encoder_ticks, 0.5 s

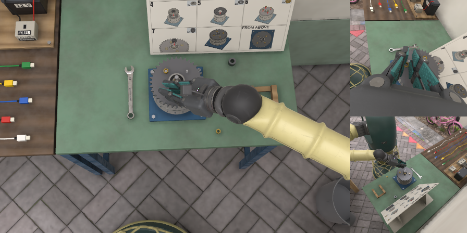R joints 109 43 82 123 108 37 -4, 613 91 168, 12 76 -64, 99 -15 0, 12. Torso joints 509. Camera 310 -22 1115, 25 8 -97, 31 -95 0
3288,2533,2981,3444,3272,2466,1999,12,509

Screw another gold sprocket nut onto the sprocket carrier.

3286,2533,2979,3445,3269,2463,1998,0,509
